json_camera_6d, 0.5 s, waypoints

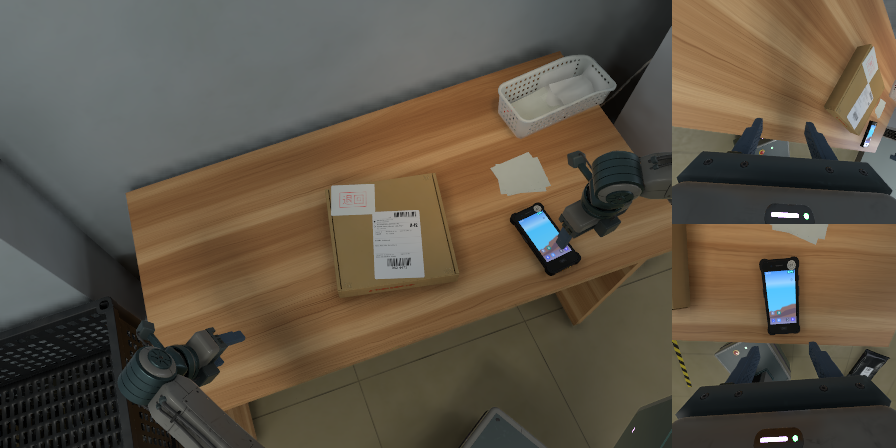R 477 18 1076, 10 45 89, 90 -43 11, 70. L -207 238 1045, 41 1 91, 64 -72 -28, 60. Camera 1904, -9 -45 -89
{"right": {"position": [0.477, 0.018, 1.076], "rotation": [-0.431, -0.784, 0.447, 0.897, -0.428, 0.115], "gripper": 0.070}, "left": {"position": [-0.207, 0.238, 1.045], "rotation": [-0.650, -0.696, 0.305, 0.637, -0.718, -0.281], "gripper": 0.060}}

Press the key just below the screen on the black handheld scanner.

{"done": true}
